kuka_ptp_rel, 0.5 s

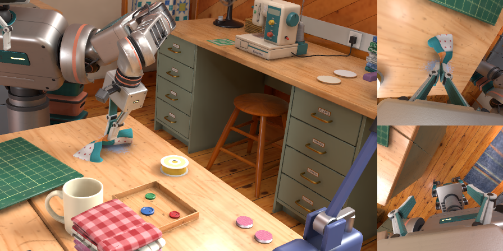R joints 152 -1 -72 86 -105 136 -133, 414 61 194, 0 0 -100, 0 -100 0, 144. L joints -11 129 28 68 -82 124 102, 592 513 55, -21 -29 -93, -54 -76 36, 2. Torso joints 115. Camera 1769 878 630, -91 -12 -40, -16 98 7

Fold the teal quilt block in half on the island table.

R: PTP_REL {A1 0.00, A2 0.02, A3 0.05, A4 0.08, A5 0.01, A6 0.00, A7 0.07}
L: PTP_REL {A1 -7.93, A2 2.84, A3 -1.66, A4 -10.70, A5 2.05, A6 6.11, A7 -11.26}
L: GRIP(5.5)
